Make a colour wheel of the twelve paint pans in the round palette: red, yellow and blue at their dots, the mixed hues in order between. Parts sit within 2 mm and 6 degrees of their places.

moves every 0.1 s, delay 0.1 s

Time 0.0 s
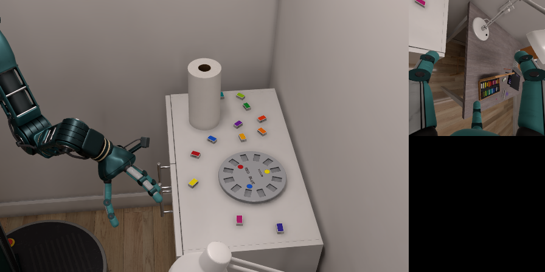C544 R460751457556567452469463412148t500416653i573542653m427542653e383742508

hold
B504500500
B513500498
B525500496
B538500495
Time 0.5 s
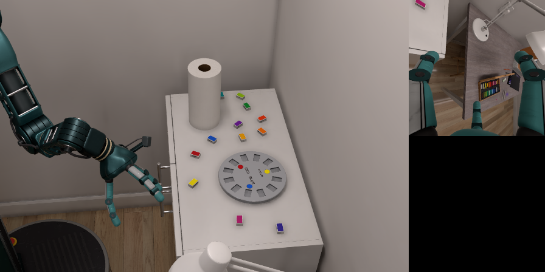C544 R463750458556567452469463412148t500416653i573542653m427542653e388742510

B549500494
B557500492
B561499491
B564499491
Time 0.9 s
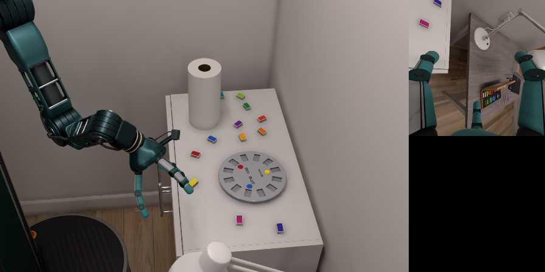C544 R484751465555567450467463413148t500416653i573542653m427542653e408742518

B564499492
B562500493
B557500493
B548500494
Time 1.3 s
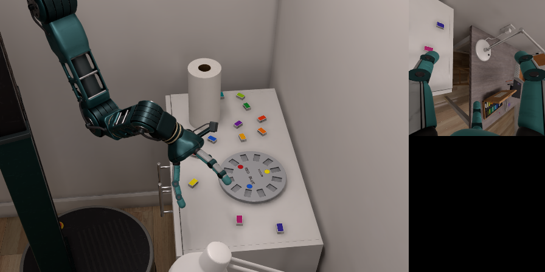C544 R507751473554567449465463414148t500416653i573542653m427542653e432742528

B538500494
B526500496
B513500498
hold
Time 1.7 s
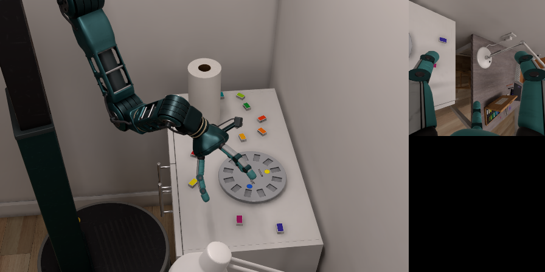C544 R517751476553567448464462414148t500416653i573542653m427542653e443742532

hold
hold
hold
hold
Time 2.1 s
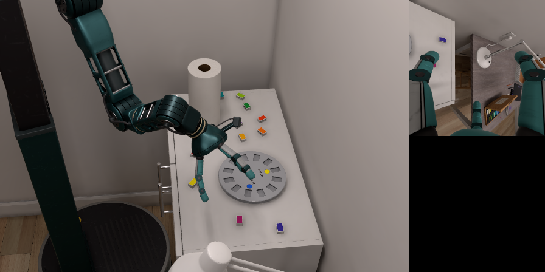C544 R516751476553567448464463414148t500416653i573542653m427542653e443742532

R498506510502498503500t500503500i497498500m503498500
R493513521505497505500t500509500i493496500m507496500
R490520531507496506500t500512500i490494500m510494500
R489525537508495507500t500510500i491495500m509495500
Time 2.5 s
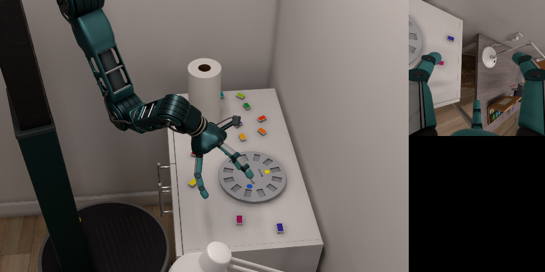C544 R515755482551572453469465412139t500422653i567539653m433539653e442743533

R490528540508494507500t500507500i491495500m509495500
R490529540508494507500t500505500i491495500m509495500
R489529540507494507500t500505500i491495500m509495500
R488527540506494506500t500506500i491495500m509495500
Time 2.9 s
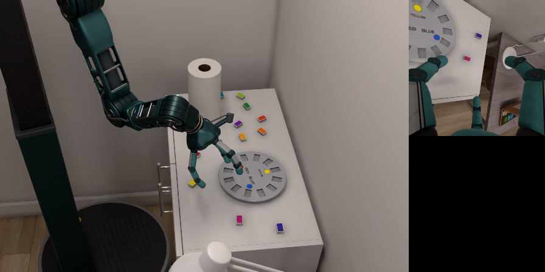C544 R510767499547582466479473406115t500432653i556532653m444532653e438747541

R486525542505494505500t500507500i490495500m510495500
R485524542504494504500t500508500i490494500m510494500
R484523542503494503500t500508500i490494500m510494500
R484522543503494503500t500508500i490494500m510494500
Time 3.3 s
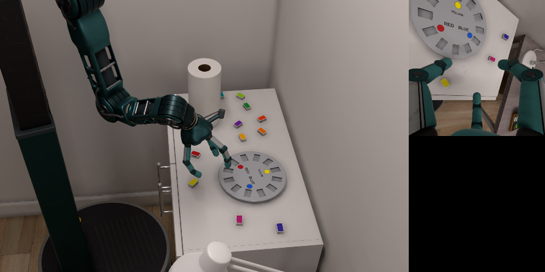C544 R503779519543587476491478403088t500442653i543525653m457525653e428751553

R484521543502494503500t500508500i490494500m510494500
R484521543501494502500t500508500i489494500m511494500
R483521543500494502500t500511500i489494500m511494500
R483521542499494502500t500512500i489494500m511494500
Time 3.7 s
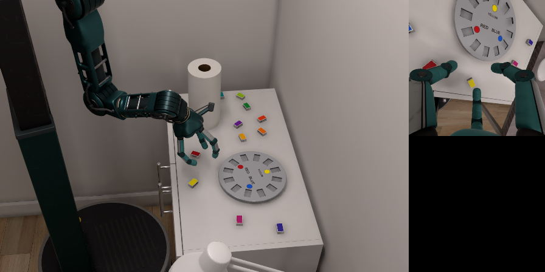C544 R497787536542589481499479402066t500451653i532519653m468519653e419753560

R484520540499494501500t500512500i495497500m505497500
R485519537500495501500t500513499i496497499m504497499
R489516529500496501500t500507499
R493513520500497500500t500508497i487492495m513492495
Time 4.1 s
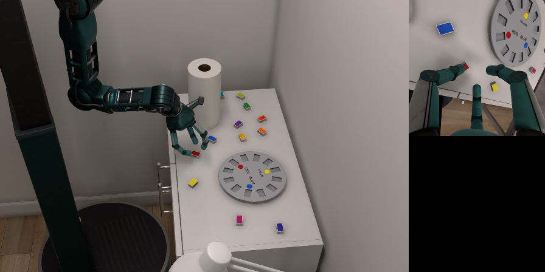C544 R490796552541589482507478403043t500467653i525514653m475514653e406752565

R496507510t500502500i499499500m501499500
R498502503500499500500t500503501
R500500500
R501500500t500505498i494496497m506496497
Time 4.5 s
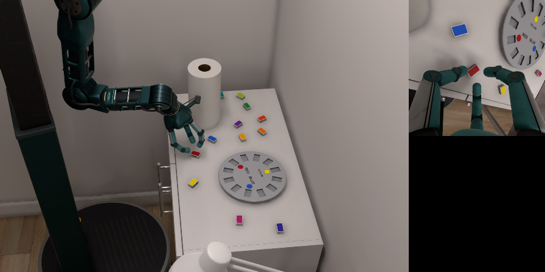C544 R488798556542589483509477403036t500472652i522513652m478513652e402752566

R501502500t500501500i501501500m499501500
R504510497
R507518495
R508518495
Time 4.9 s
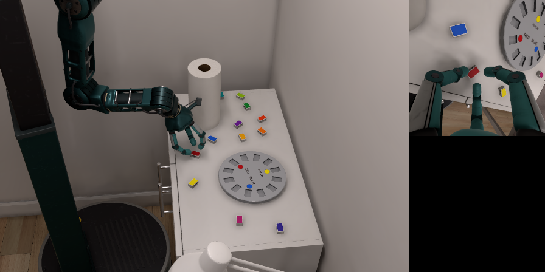C544 R490802555542589483509477403036t500473652i522513652m478513652e404752565

R507514497
R504510498
R501507499
R500507499
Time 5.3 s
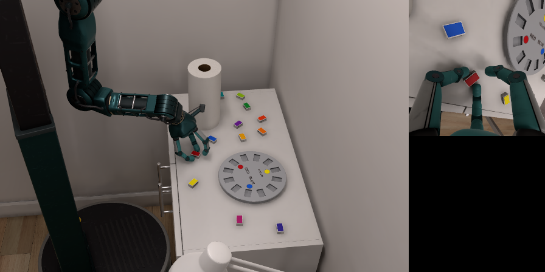C544 R492806555543589484509478403035t500475651i523513652m477513652e406752565

Rm499500501
Rt500501500i497498499m502499499
Rt500504499i492495497m507496498
Rt500508498i488493495m512493496
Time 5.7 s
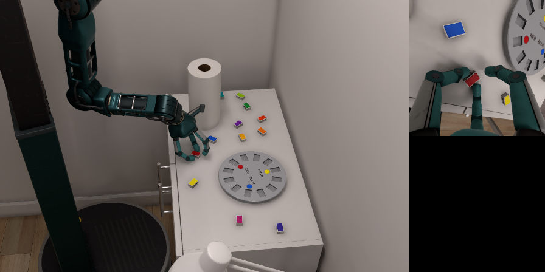C544 R492806555543589484509478403033t500476651i522512652m479512651e406752565

R499502498t500505499i491495497m509495497
R499497498i496498499m505497498
R499497499t500502500i500500501m502499500
Rt500501500i503502502m499500501
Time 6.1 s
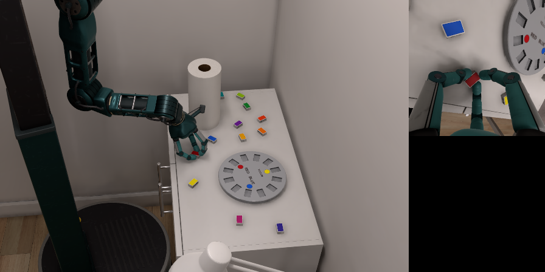C544 R492806554542589483509478403018t500480650i512507648m485509649e406752565

Rt500500501i504502503m498501502
Ri503502502m499500501
R500500501t500501500m500499500
Rt500501500i499500500m502499499
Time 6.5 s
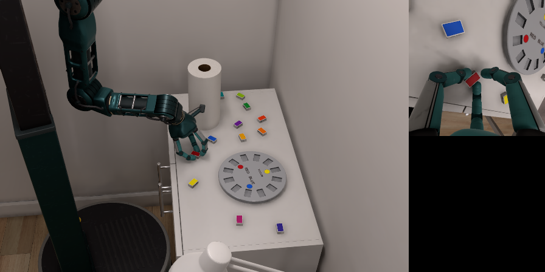C544 R492806554542589483509477403022t500480651i516509651m483510651e406752565

R500498500
R500491500
R502483499500501500500t500502500
R513479494501505500500m501499500
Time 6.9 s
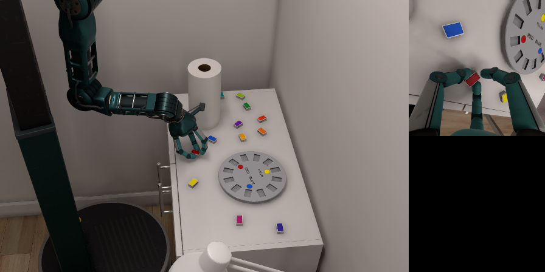C544 R492802554542589483508477403021t500480651i515508651m484509651e406752565

R527479489503510500500
R540483485503514501500m502499500
R548488483501516501500i499500500m503498499
R549496484500516500500
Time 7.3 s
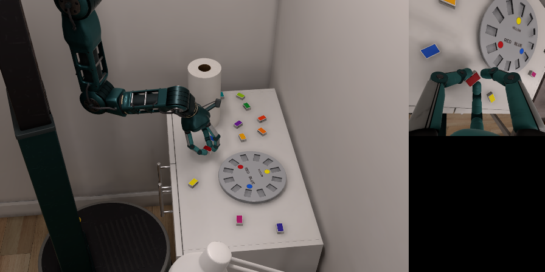C544 R504795549538590479493480402020t500481652i515508651m483510652e416753562

R545503486499515500500t500502499
R534507489498512499500t500503499i499499500m503498499
R523508493497509499500t500504499i498499499m504498499
R512506496i497498499m505497498
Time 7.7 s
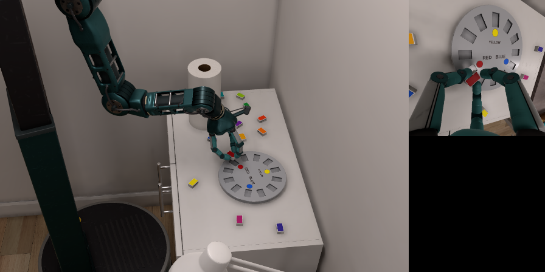C544 R522797544533590470474478406019t500481652i514508651m484509652e433751558

Rt500504498i497498498m506497497
Rt500502499i501500500m503498498
Ri502501501m502499499
hold
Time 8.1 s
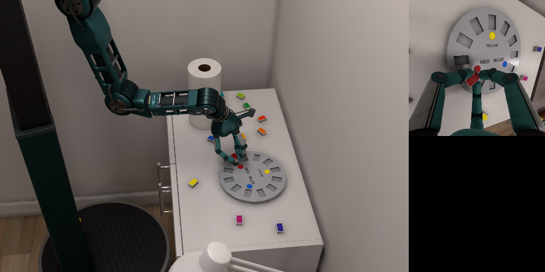C544 R524798543532589468472477407018t500481652i512507650m484509651e436750558

hold
R499506501
R499511501
R499510501
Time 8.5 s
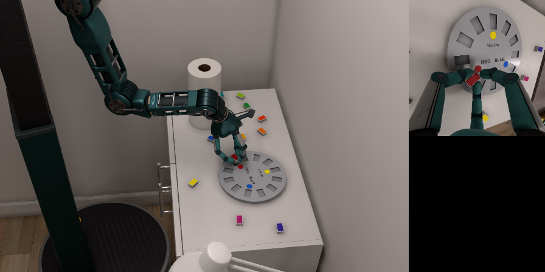C544 R523800543532589468472477407019t500481652i513508651m484509652e435750558

R500506500t500501499m502499499
R499504500t500501500m501500500
Rt500499500m499500500
R500500500t500499500i501501500m499501500
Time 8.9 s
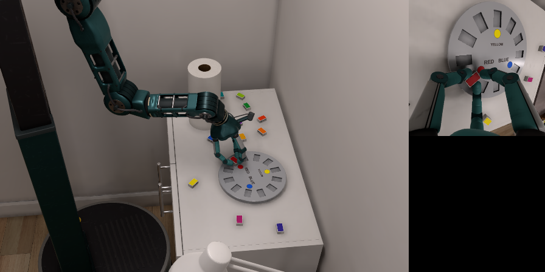C544 R523802543533589468472477407019t500481652i513508651m483510652e435751558

Rt500498500i502501500m498501500
Rt500497500i503502500
Ri502501500
hold
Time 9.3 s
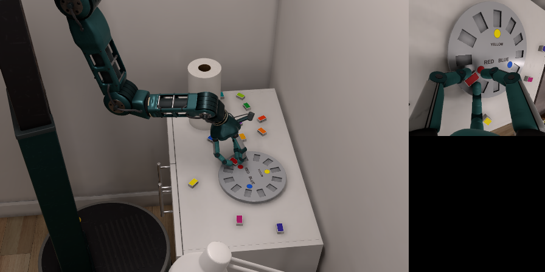C544 R523802543533589469472477407024t500479651i516509651m482511652e435751558

Rt500498501
hold
Rt500498501
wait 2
R500492500
R500484500t500495501i502501500m498501500
R500483501501495500500t500493500i508505501m494504500
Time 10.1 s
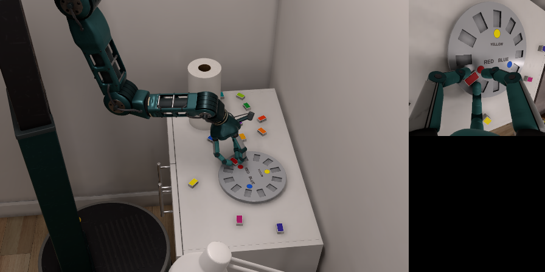C544 R523801543533589469472477407025t500477652i516509651m481511652e435751558

R501487502501489501500i509505501
R502490505501484501500t500497500i507504501m495503500
R502492508502482501500i504502501
R502494512501482502500
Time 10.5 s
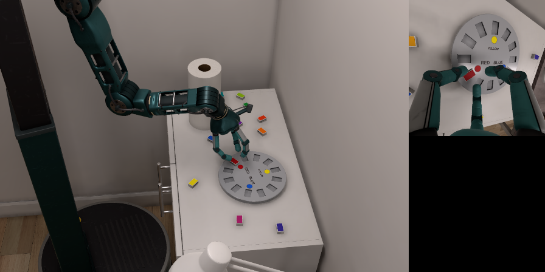C544 R524794545537590476489479403041t500471652i524514652m475514652e438750557

R503495515500482502500
R504496518500482501500
R503498519500482501500
R504500520500482501500
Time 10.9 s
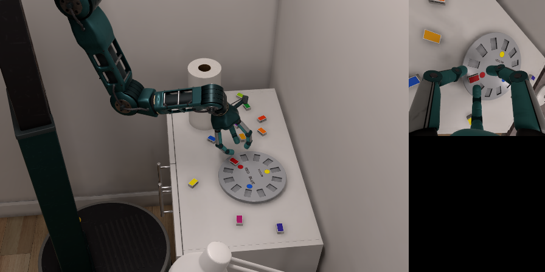C544 R525792552540591487515479403042t500470652i525515652m475515652e442749557

R504501522500482501500
R505502523500482501500
R505503525501481501500
R505505526501481502500
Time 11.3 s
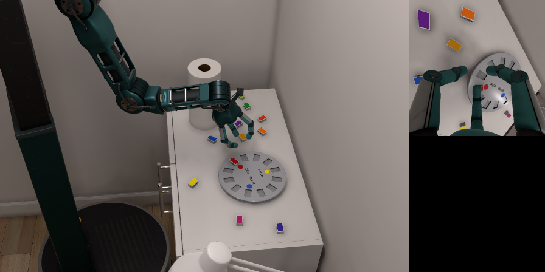C544 R527793562541591498541479411042t500470652i525515652m475515652e447747558

R506506526500482502500
R505507524500483502500
R505507520500485502500
R504506514499488502500
